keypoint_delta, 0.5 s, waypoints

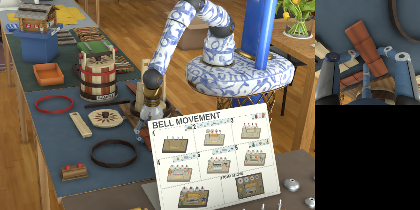R 11 885 1493, 1 100 0, -78 1 62, 44, tips 0 -29 145, 30 18 146, -24 10 144. Base. Camera 899, 2 44 90, 100 -4 0

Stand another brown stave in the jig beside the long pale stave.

R501494499486501513510499491t500507498i485490495m510501498 B500500500
